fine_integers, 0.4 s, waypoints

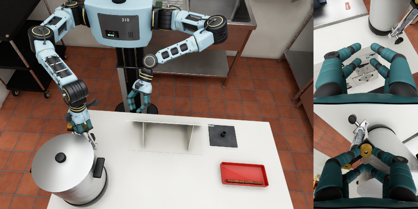R 611 -105 1200, 16 -14 -98, 67 74 0, 17, tips 19 -16 130, 19 18 131, -19 4 126, -19 -6 126. L 491 118 1198, 66 -25 -71, -35 -94 1, 17, tips 19 17 131, 19 -17 131, -19 -17 131, -19 17 131. Base. Camera 1007 219 1984, -57 -1 -82, -5 100 3
61070,-10540,119991,10601,27442,-1149,1733,1864,-1591,13016,1857,1763,13079,-1857,437,12627,-1857,-557,12630,49056,11754,119781,27366,-4855,11340,1727,1853,1688,13066,1857,-1659,13072,-1857,-1735,13083,-1857,1690,13085,0,0,0

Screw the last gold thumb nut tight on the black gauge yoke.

59532,-11060,120050,23548,18538,-2462,198,1832,890,11828,1857,-1903,10926,-1857,-1715,11176,-1857,1643,11230,49075,11776,119780,27357,-4856,11337,1755,1853,1645,13136,1857,-1649,13079,-1857,-1745,13078,-1857,1681,13090,-4,9,2
